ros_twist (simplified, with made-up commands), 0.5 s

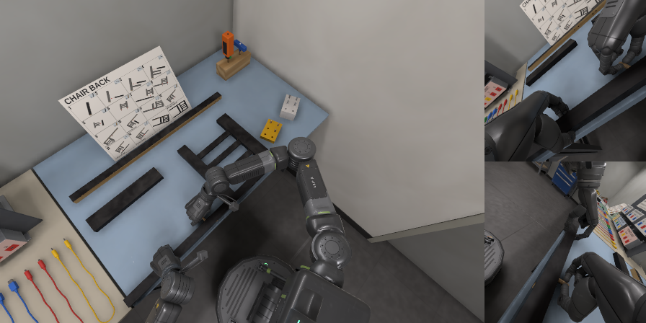R 454 -160 4, 2 1 -100, 24 97 1, 0, tips 18 37 106, 19 55 107, 6 45 62, -10 43 56, -22 42 50. L 458 13 15, 0 0 -100, -97 26 0, 26, tips 15 -25 124, 24 -66 125, 6 -66 125, -10 -43 56, -22 -42 51. Base. Camera 274 -46 930, 16 -40 -90, -87 -49 7

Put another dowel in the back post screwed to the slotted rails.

right_twist: {linear: {x: -0.008, y: 0.002, z: -0.001}, angular: {x: 0.00, y: 0.00, z: 0.00}}
right_gripper: {position: 0.000}
right_thumb: {thumb_x: 0.000, thumb_y: 0.000, thumb_z: 0.000}
right_index: {index_x: 0.000, index_y: -0.002, index_z: -0.002}
right_middle: {middle_x: 0.000, middle_y: 0.000, middle_z: 0.000}
right_ring: {ring_x: 0.000, ring_y: 0.000, ring_z: 0.000}
right_little: {little_x: 0.000, little_y: 0.000, little_z: 0.000}
left_twist: {linear: {x: 0.000, y: 0.000, z: 0.000}, angular: {x: 0.00, y: 0.00, z: 0.00}}
left_gripper: {position: 0.011}
left_thumb: {thumb_x: 0.000, thumb_y: 0.000, thumb_z: 0.000}
left_index: {index_x: 0.000, index_y: 0.000, index_z: 0.000}
left_middle: {middle_x: 0.000, middle_y: 0.000, middle_z: 0.000}
left_ring: {ring_x: 0.000, ring_y: 0.000, ring_z: 0.000}
left_little: {little_x: 0.000, little_y: 0.000, little_z: 0.000}
cmd_vel: {linear: {x: 0.000, y: 0.000}, angular: {z: 0.000}}
